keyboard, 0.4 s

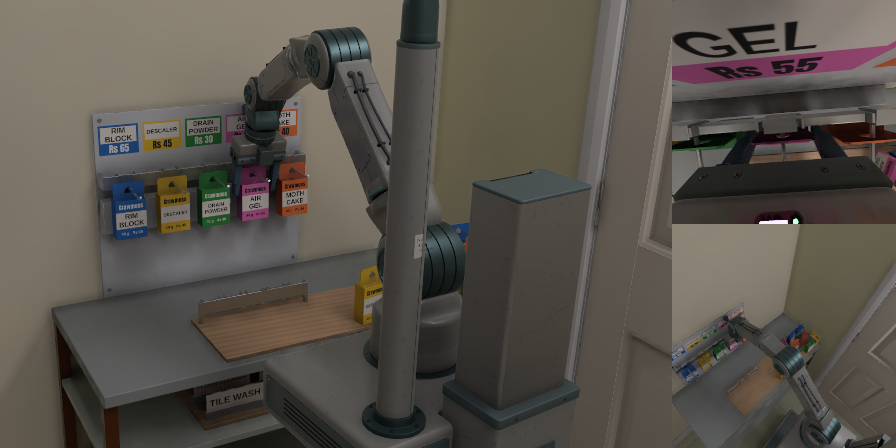R -160 589 1826, -12 97 22, 87 0 49, 75. Base. Camera 818, 1 34 94, 100 -3 0

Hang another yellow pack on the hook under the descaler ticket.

> d47 r12 s63
